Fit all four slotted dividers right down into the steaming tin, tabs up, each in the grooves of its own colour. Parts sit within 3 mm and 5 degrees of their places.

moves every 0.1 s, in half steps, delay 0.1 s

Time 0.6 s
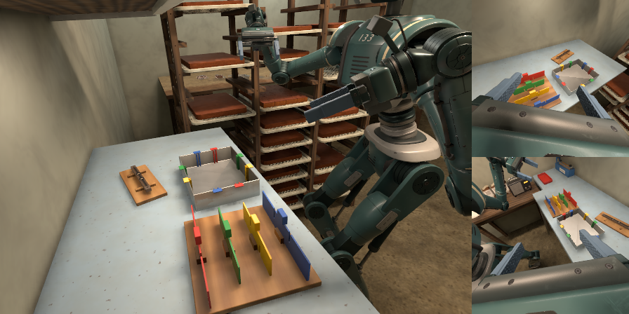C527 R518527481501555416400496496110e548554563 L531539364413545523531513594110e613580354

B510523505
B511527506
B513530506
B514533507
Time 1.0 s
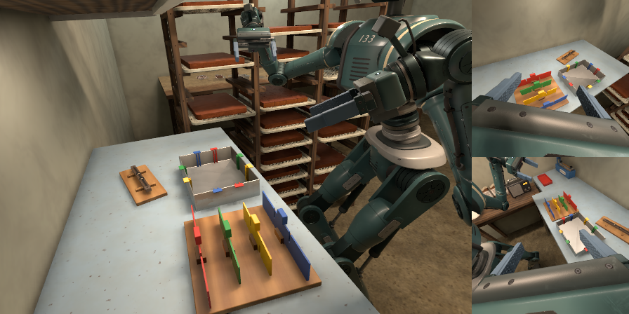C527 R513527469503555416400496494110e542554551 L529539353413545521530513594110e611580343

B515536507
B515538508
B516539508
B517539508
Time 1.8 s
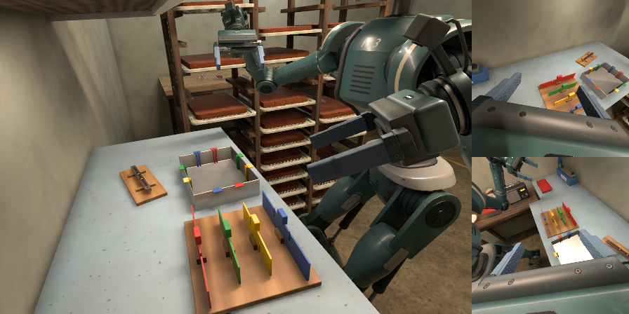C527 R500527433506555417401496490110e526554515 L521539317412545517526513596110e603580311

B514533507
B513530506
B512528505
B511524505
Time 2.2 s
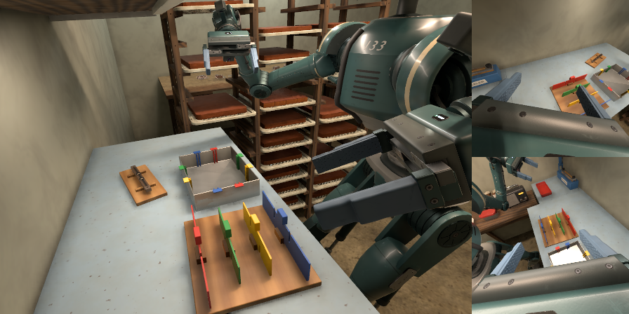C527 R495527417508555417401496488110e519554501 L518539302412545516524513596110e601580297

B509520505
B506515504
B504511502
B502506501
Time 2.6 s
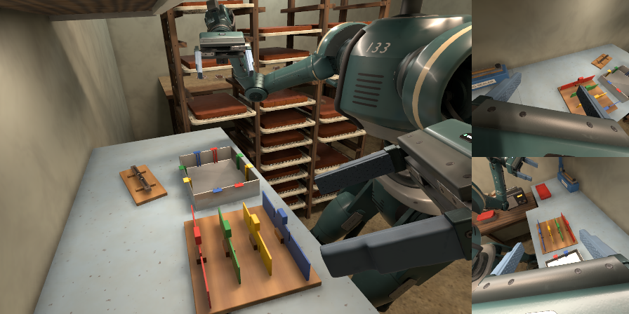C527 R493527407509555417401497487110e516554493 L517539292412545515523513596110e600580290

hold
hold
hold
hold
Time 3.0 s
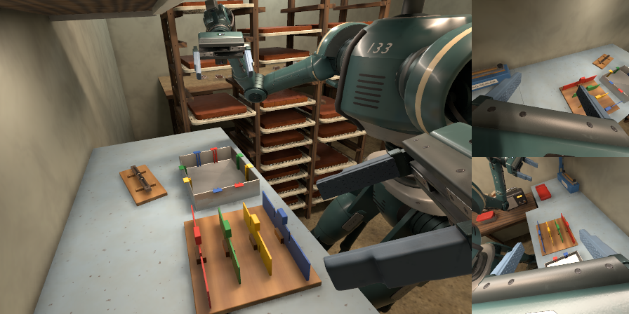C527 R492527407509555417401496487110e516554492 L517539292412545514523513596110e600580290

hold
R508518486504500501493
R518540471512498501482
R527560455519496502500
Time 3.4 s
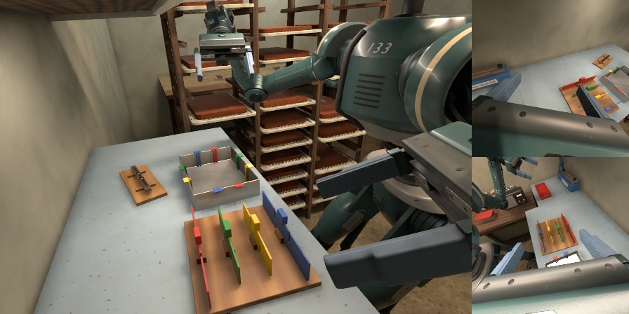C527 R494531404509558419401496486101e515555491 L517539292412545514522513597110e600581290

R533572447522496501479
R535580441524496501500
R536582440524496501485
R536582440525496504500
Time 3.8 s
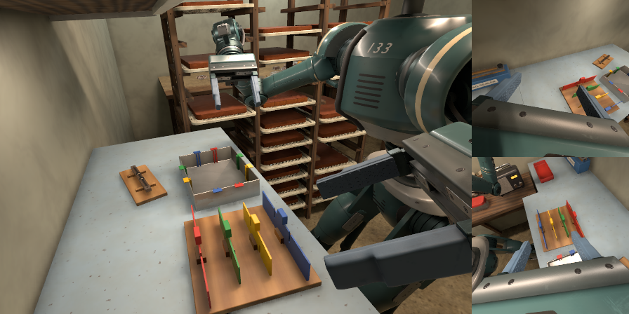C527 R501547392511571430402498482071e513557485 L517539291412545514522513597110e600580290

R538582441525496504485
R538580441525496504500
R536580440525496504486
R536580440525496504500
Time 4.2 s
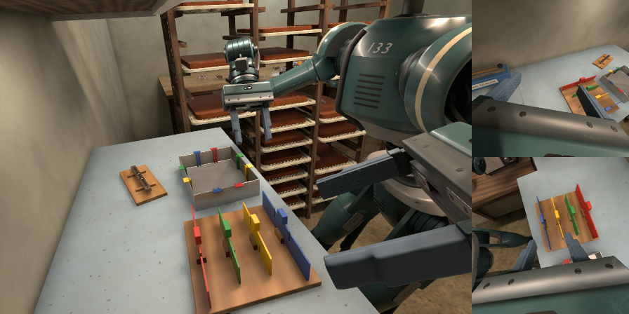C527 R509564379511582444402498479047e511559473 L517539291412545514522513597110e600580290

R536578440525496504493e495512425
R538570438525496504500
R538560438525496504500
R532542449522496504500
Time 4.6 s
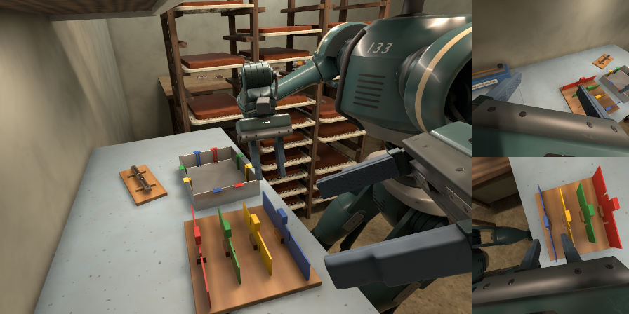C527 R517579366510591460403500476040e510560457 L517539291412545514522513597110e600580290

R525526461516496505500
R516514477510498503500
R508508486
hold
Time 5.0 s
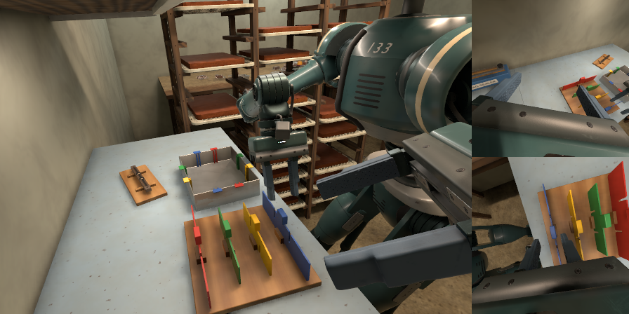C527 R521583361508595469403500474040e510558448 L517539291412545514522513597110e600580290

R501502498500500500500
hold
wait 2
R497518488500498500496
R496540476500498500487
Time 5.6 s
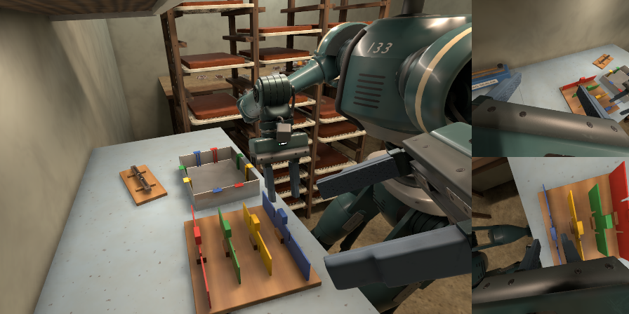C527 R521583360508595469403500474040e510558447 L517539291412545514522513597110e600580290

R496558476
R498562483500500500494
R500556490
R502544494
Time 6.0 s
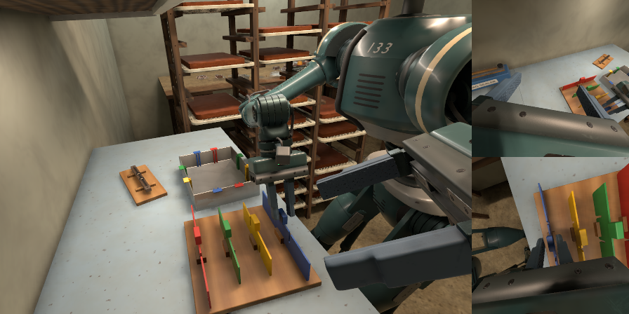C527 R521595356509595469404500473022e512563446 L517539292412545514522513597110e600580290

R501526498
hold
hold
R500500500500500500478
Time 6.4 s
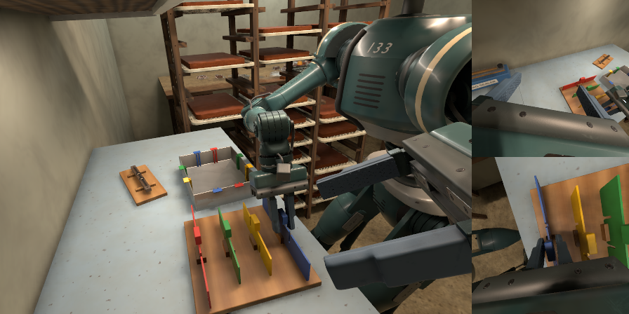C527 R521599355508595469404500473022e513564446 L517539291412545514522513597110e600580290

hold
hold
hold
hold
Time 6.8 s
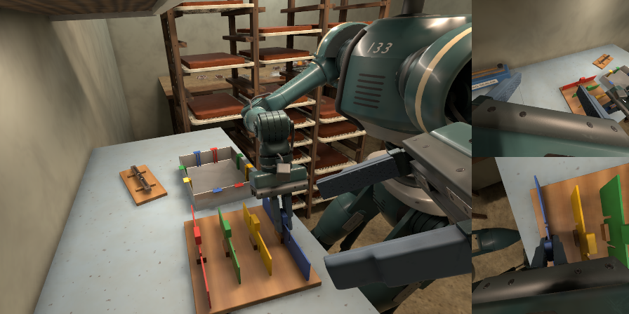C527 R521599355508595469404500473011e513564446 L517539291412545514522513597110e600580290

hold
R500476500
R500450500
R499422502e487472487
R495412509
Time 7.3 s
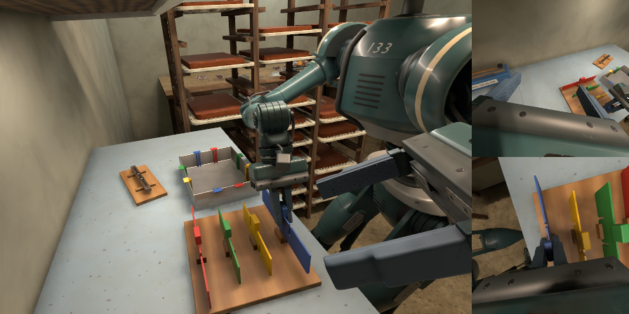C527 R521590355508595469404500473011e511561445 L517539291412545514522513597110e600581290

R479416527
R462432549500498500500
R449460569
R441484580500498500500
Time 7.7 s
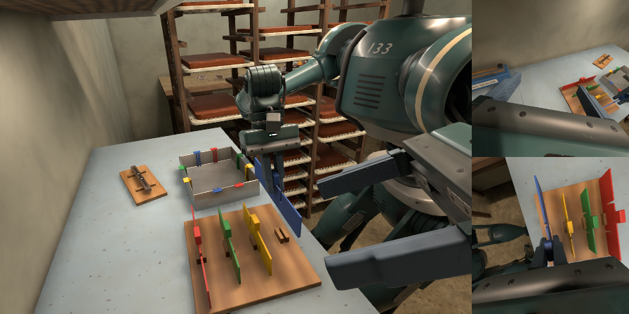C527 R514576365509595469404500472011e508554451 L517539291412545514523513597110e600581290

R437496585500496500500
R436498587
R437500588500498500500e508502575
R437500588500496500500
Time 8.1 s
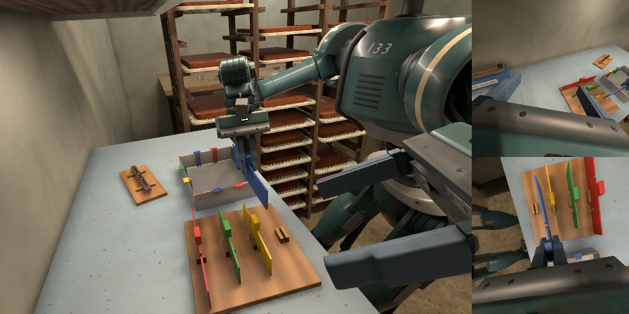C527 R501576382509595469404500470011e508554468 L517539291412545514523513597110e600581290

R436500587
R437498585500498500500
R437500585500498500500
R437498585500496500500
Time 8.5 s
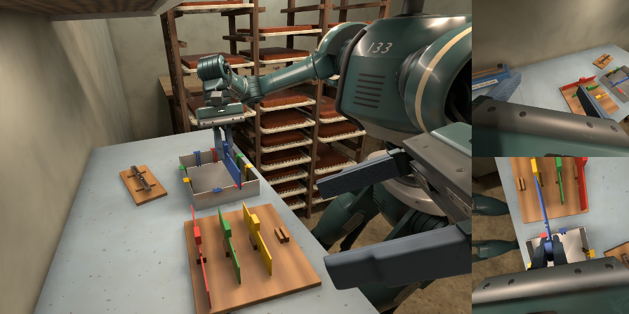C527 R487576400510594469405500468011e510553481 L517539291412545514523513597110e600580290

R438500584
R442504579
R455512561500498500500
R468518541
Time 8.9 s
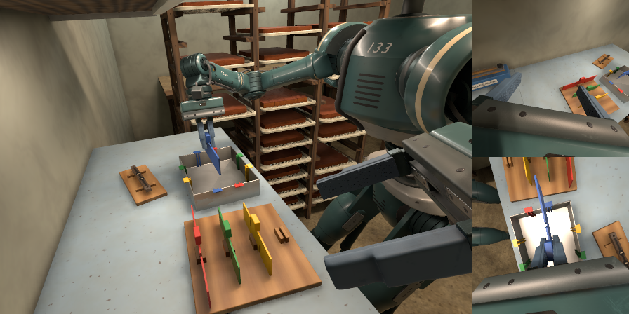C527 R475577416511594469406500466011e513550489 L517539292412545514523513597110e600580290

R484518521
R494514508
R499506502502500501500
hold
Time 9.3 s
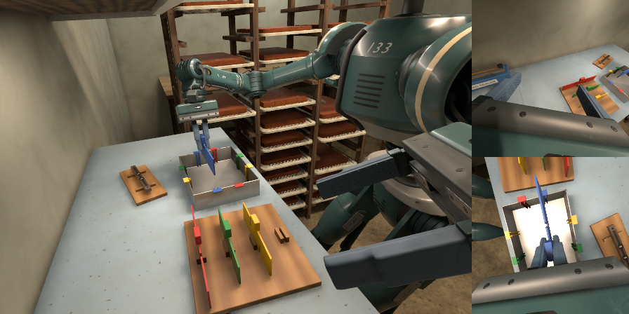C527 R473580419511594469406500466011e514551491 L517539291412545514522513597110e600580290

hold
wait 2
R501514498
R500528497
R498536499502498501500
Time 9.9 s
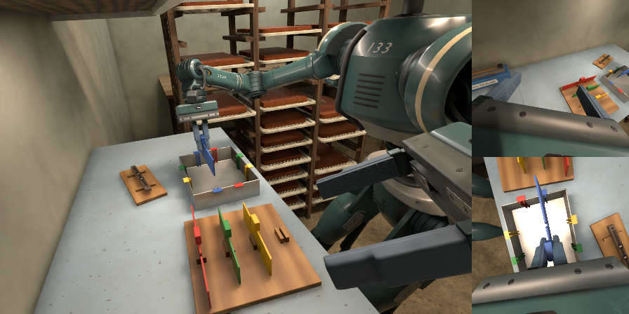C527 R473582419511595469406500466011e514552491 L517539291412545514522513597110e600580290

R500534500
R500530500
R500526500
R500526500
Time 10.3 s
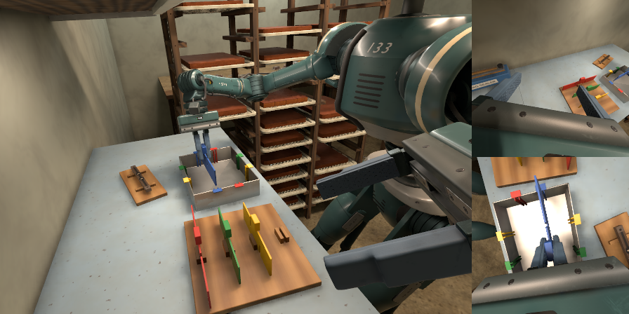C527 R473589419511595470406499465011e515555491 L517539291412545514522513597110e600580290

R500526500
R499526502
R500526500
R500526500
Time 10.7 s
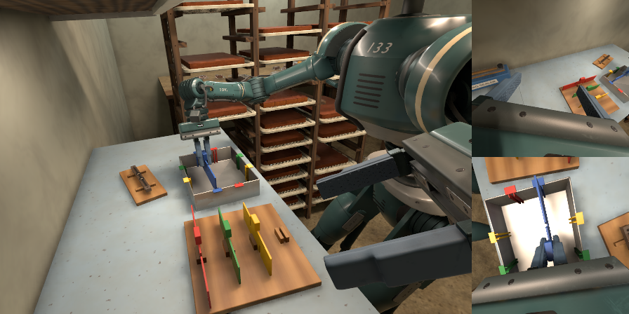C527 R473594419511595470406500465011e516557491 L517539291412545514522513597110e600580290

R500524500
R500524500
R500526500
R500522500
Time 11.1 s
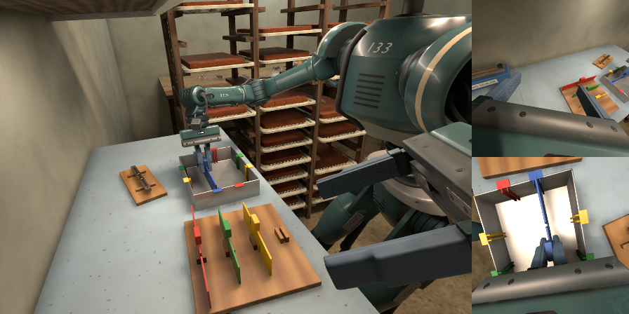C527 R473600419511595470406500465011e517559491 L517539291412545514522513597110e600580290

R500516500
hold
hold
hold
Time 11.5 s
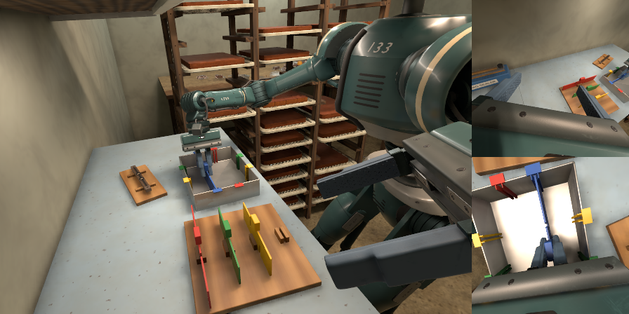C527 R473602419511595470406500465011e517559491 L517539291412545514522513597110e600580290

R500500500
hold
hold
hold
R500500500500500500514
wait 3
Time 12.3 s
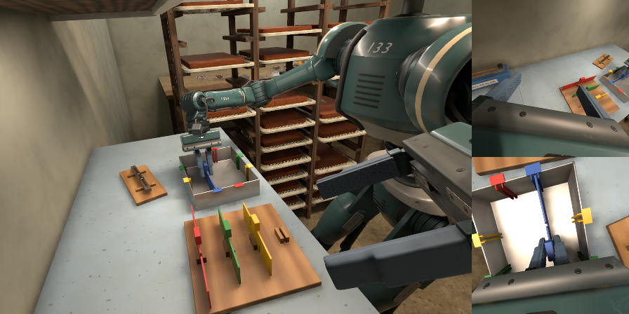C527 R473602419511595470406500465024e517559491 L517539291412545514522513597110e600580290

R500492500
R500472500
R500446500
R502422497
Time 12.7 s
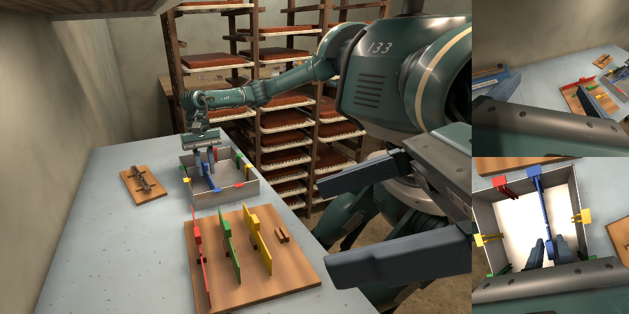C527 R473598419511595470406500465025e516557491 L517539291412545514522513597110e600580290

R509414482500500500503
R524426453500502500500
R536452427500502497505
R544478410500504497500
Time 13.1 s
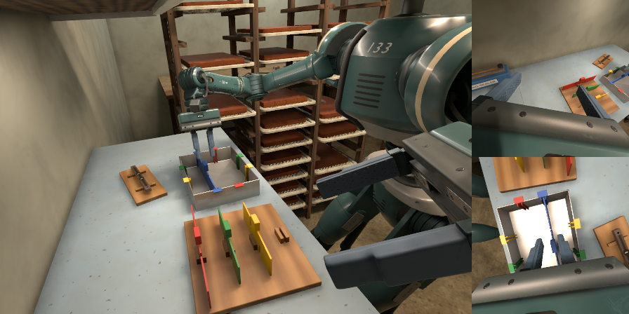C527 R476582412510595470406499466031e512552486 L517539292412545514522513597110e600580290

R546494404
R548500401500504500500
R548500401497504500505
R550500399
